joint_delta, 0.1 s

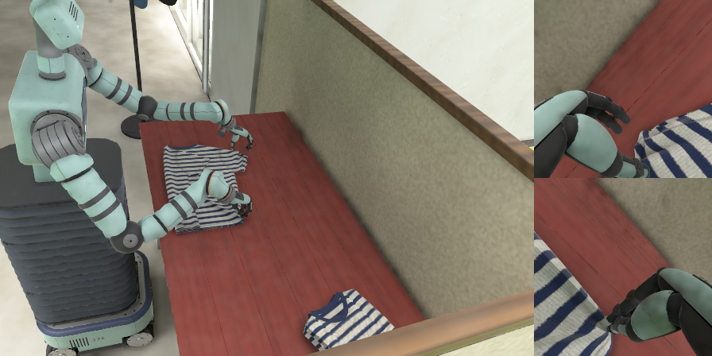R joints 27 27 -15 98 39 -85 51, 557 -232 833, 8 0 -100, 100 0 8, 0, tips 9 34 104, 17 35 103, 3 41 106. L joints 50 13 -21 72 34 -86 56, 636 111 853, 2 0 -100, -100 0 -2, 46, tips 9 -10 106, 21 -69 105, 3 -68 106. Torso joints 256. Base. Camera 254 -1164 1818, 29 71 -64, 95 -28 11

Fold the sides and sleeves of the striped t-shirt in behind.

Rt510540473i496478483m501485491 L503497499493500499500499t501500500i499500500m500500500
